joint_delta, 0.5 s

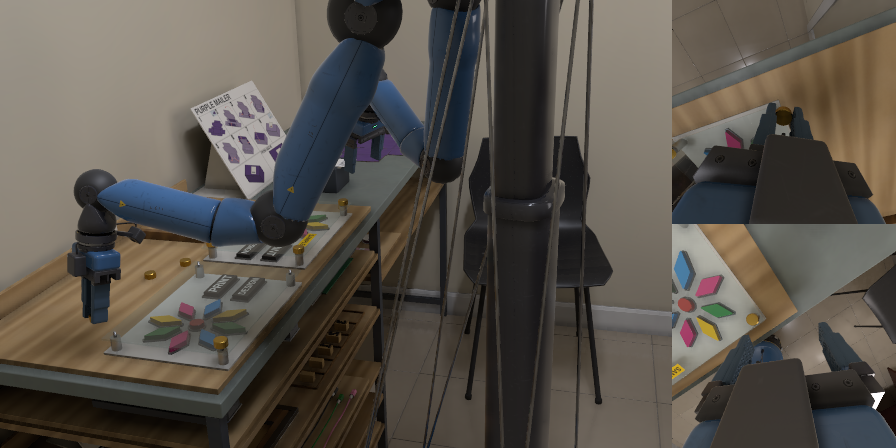R joints 35 1 122 0 -108 -20, 398 -438 972, 21 -15 -97, -27 -96 9, 94. L joints 18 20 86 -8 -99 48, 546 402 914, 7 16 -98, 93 -38 1, 24. Torso joints 747. Base. Camera -429 1335 1533, 43 -83 -35, -90 -44 -5

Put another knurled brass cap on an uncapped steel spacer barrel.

R501500501501500499500 L490456528499511512493 B500500500
